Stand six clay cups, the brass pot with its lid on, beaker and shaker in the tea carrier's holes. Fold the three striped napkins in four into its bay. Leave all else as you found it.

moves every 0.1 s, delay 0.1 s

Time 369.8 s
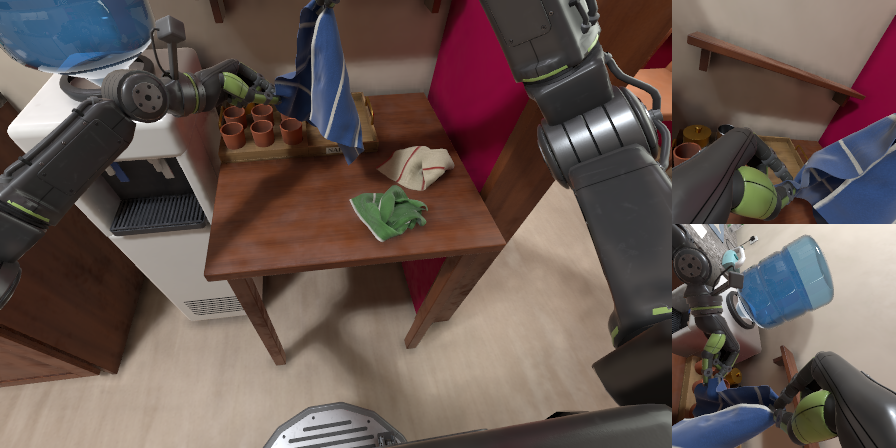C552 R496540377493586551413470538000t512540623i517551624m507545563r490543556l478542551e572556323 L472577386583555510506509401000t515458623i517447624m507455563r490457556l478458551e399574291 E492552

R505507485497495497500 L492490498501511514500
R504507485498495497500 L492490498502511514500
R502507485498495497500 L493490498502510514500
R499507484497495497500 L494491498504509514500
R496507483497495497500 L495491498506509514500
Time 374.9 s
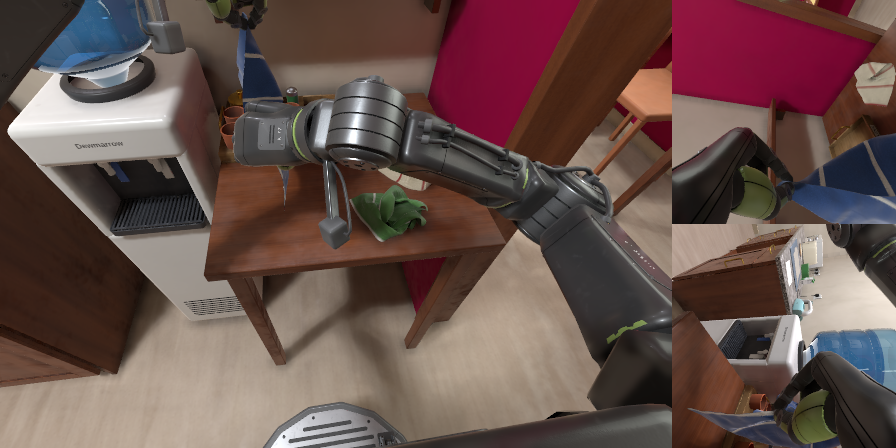C552 R476580346490567573401486499000t512541623i517551624m507545563r490543556l478542551e573580317 L468546384492573568409522466000t514457622i517447624m507455563r490457556l478458551e402547297 E492552

R504514528516502504500 L507488498509499500500
R504513530516501505500 L508488498509499501500
R504513530515501505500 L508489498509499501500
R505512529515501504500 L509489498508500500500
R504511527515501504500 L508489498508500500500
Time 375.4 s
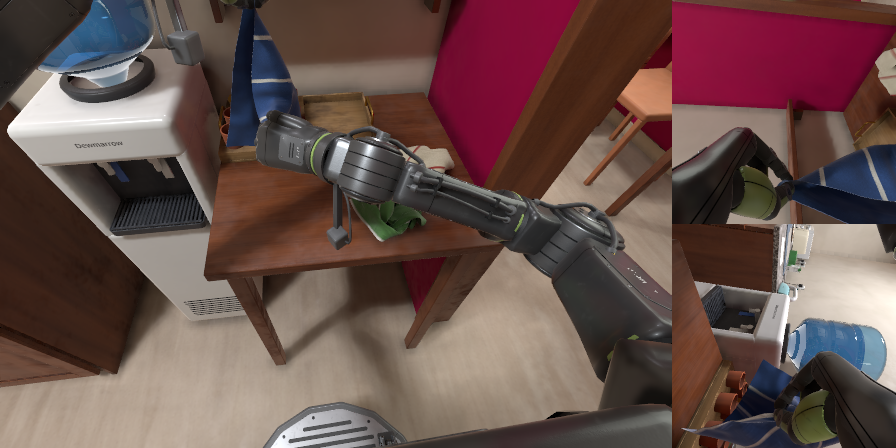C552 R478587363488543589402479497000t512541623i517551624m507545563r490543556l478542551e579591310 L472539384490561579409526468000t514457622i517447624m507455563r490457556l478458551e401547297 E492552

R504511525514501504500 L508490498507499500500
R503509519511501503500t504509497i501492496m500500502r500499502l501500501 L506492497506499500500
R502506512507501502500t504500500i500501500m500499503r500499503l501497503 L504494498504500500500
R502502505504501501500t503494501i499507501m500499509r500498508l501498507 L501496499502500500500
R502500500502500501500t504490502i499510501m500499505r500499505 L501497499501500500500
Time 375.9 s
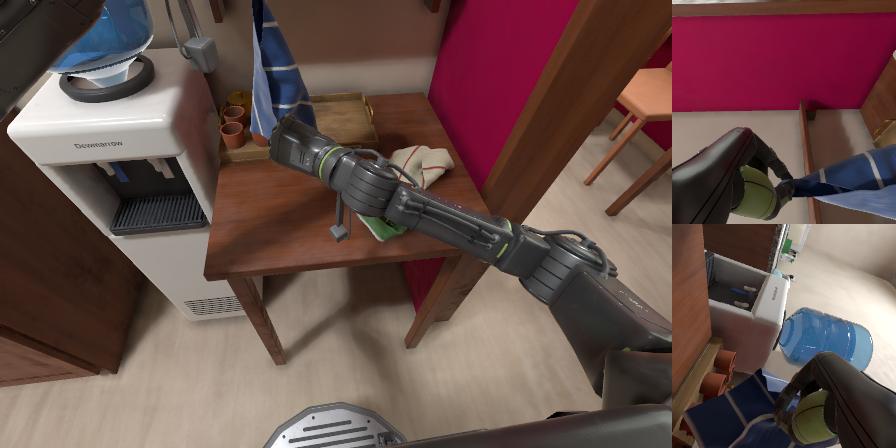C552 R480591373488527596403475495000t513539623i516554625m507544567r490541560l479539555e579598305 L474536384489553584409529470000t514457622i517447624m507455563r490457556l478458551e402547297 E492552

R502499497t502491501i498509500l500500504
R501499496t500493500i499507500m499500502r500500502
R501499496l500500501 L500499498
R501499496t500496500i500505500m500500502r500500502l501500501
R502499496m500500502r500500502
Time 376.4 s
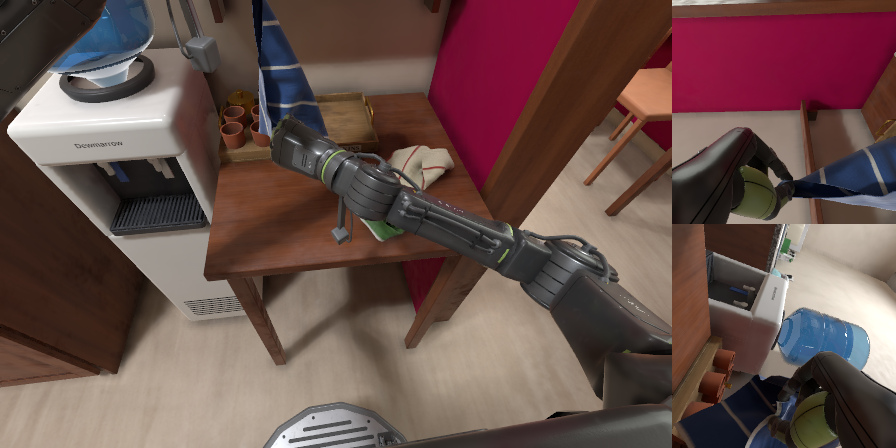C552 R481591371487526596403475494010t515529624i515565625m506544572r490541565l478539559e580599304 L474535384489553584409529470000t514457622i517447624m507455563r490457556l478458551e402547297 E492552

R501499496t500496500i500505500
R501499496t500497500
R501499497t500497500m500500501
R501499498
R501499498
